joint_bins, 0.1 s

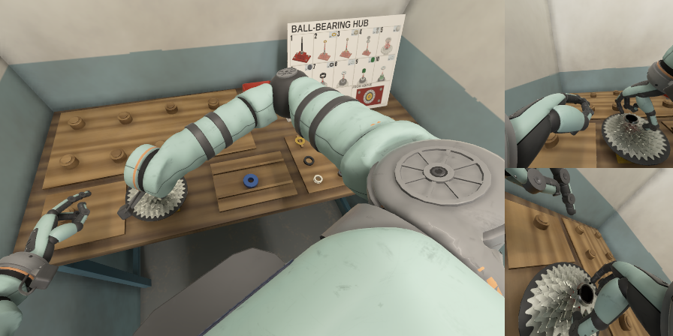R joints 71 34 -79 114 63 -102 121, 428 -9 86, 0 -1 -100, 99 15 0, 37, tips 13 6 95, 13 73 96, 5 37 60. L joints 0 25 -13 137 50 -70 66, 389 111 137, 17 -69 -71, -98 -5 -18, 0, tips 27 -66 80, 24 -92 102, 4 -34 54. Torso joints 283. Base. Camera 94 -42 579, 41 -34 -84, -58 -81 5

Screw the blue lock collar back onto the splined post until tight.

132 132 129 132 133 129 125 116 128 128 128 128 128 128 128 128 128 128 128 128 128 128 128 128 0 128 128 128 128 128 128 128 128 128 128 128 128 128
